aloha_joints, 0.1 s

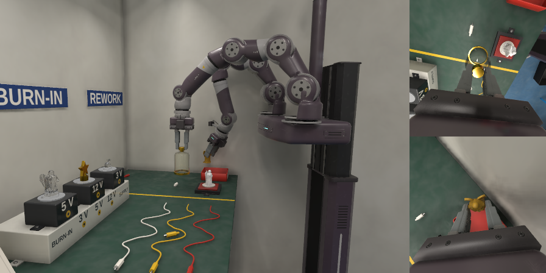R joints 3 30 44 121 28 -44 -167, 352 -277 118, 39 -34 -86, -66 -75 0, 34. L joints -27 30 46 55 0 48 109, 484 -25 199, 1 0 -100, -99 14 -1, 26. Torso joints 810. Camera 425 1134 393, -3 -99 -13, -100 3 1
[-0.468, 0.531, 0.799, 0.954, -0.001, 0.846, 1.896, 0.27, 0.053, 0.530, 0.763, 2.115, 0.483, -0.770, -2.910, 0.36, 0.810]

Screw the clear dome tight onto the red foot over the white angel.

[-0.483, 0.448, 0.810, 1.008, -0.004, 0.864, 2.069, 0.17, 0.053, 0.528, 0.765, 2.118, 0.482, -0.773, -2.909, 0.31, 0.809]
